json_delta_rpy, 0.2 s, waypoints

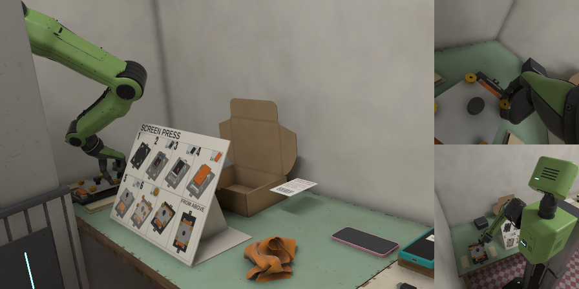R 169 -472 49, 0 -1 -100, -6 -100 1, 15, tips 14 32 123, 24 65 125, 6 60 125, -10 43 55. Base. Camera -1096 345 528, 66 -70 -26, -74 -66 -10

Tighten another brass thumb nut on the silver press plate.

{"arm": {"position": {"x": 1.1, "y": -0.3, "z": -0.1}, "rotation": {"roll": 0.1, "pitch": 0.0, "yaw": -0.2}, "grip": 0.17, "thumb": {"thumb_x": 0.0, "thumb_y": -1.6, "thumb_z": 0.0}, "index": {"index_x": -0.1, "index_y": 1.5, "index_z": 0.0}, "middle": {"middle_x": -0.1, "middle_y": 1.6, "middle_z": 0.0}, "ring": {"ring_x": 0.0, "ring_y": -0.4, "ring_z": 0.2}}}
